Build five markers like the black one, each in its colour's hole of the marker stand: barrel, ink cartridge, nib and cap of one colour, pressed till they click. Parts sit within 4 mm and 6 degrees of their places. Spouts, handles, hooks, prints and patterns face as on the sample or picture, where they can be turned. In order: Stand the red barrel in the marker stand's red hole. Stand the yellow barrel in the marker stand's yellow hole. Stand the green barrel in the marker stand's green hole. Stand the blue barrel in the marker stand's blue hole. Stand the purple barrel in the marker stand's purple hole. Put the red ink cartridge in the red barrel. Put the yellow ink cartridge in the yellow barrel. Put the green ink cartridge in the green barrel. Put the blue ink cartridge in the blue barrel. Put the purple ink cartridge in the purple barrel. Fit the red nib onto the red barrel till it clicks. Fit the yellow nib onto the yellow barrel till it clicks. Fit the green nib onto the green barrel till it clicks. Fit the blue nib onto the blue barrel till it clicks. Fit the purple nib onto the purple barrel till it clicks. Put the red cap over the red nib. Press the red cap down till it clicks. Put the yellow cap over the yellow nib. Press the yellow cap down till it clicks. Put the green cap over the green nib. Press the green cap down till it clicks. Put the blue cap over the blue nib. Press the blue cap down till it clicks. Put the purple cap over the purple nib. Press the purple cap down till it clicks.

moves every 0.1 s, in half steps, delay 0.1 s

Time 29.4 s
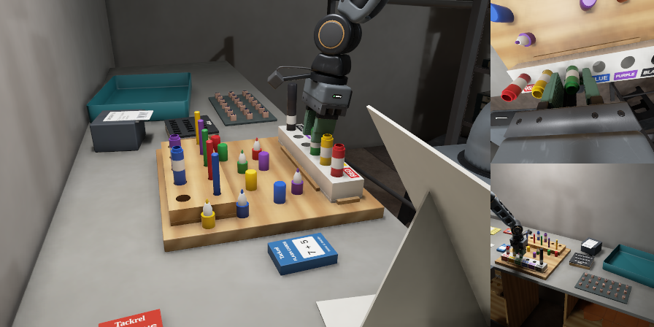C525 R532574436485599496477501597036e591460417

hold
hold
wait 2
R500480500
R497460499
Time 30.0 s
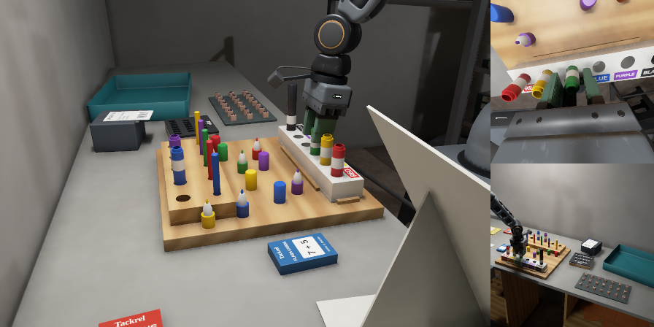C525 R532574436485599496477501597036e591460417

R485444494
R468440487501500497500
R437454477501500496500
R413474466501500496500
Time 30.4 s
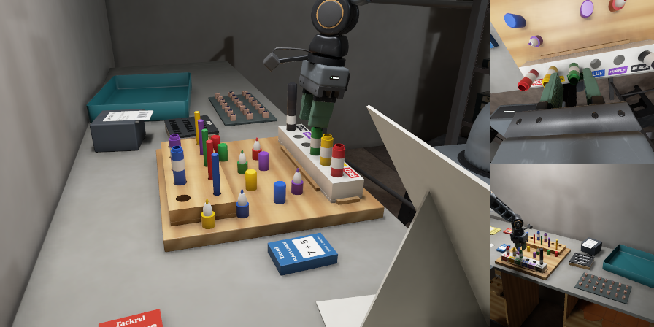C525 R529564435486599496477500597036e596459414

R398492460500500494500
R398498460502500493500
R398502460502500493500
R396502461503500495500
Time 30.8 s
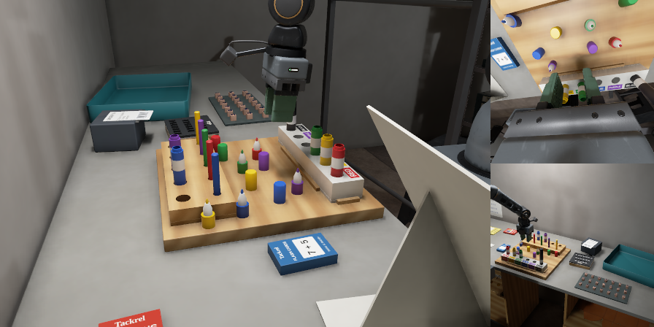C525 R510561428491600497477501597036e583463415

R396502461501500496500
R398500458501500496500
R398500460500500494500
R401502461502500493500
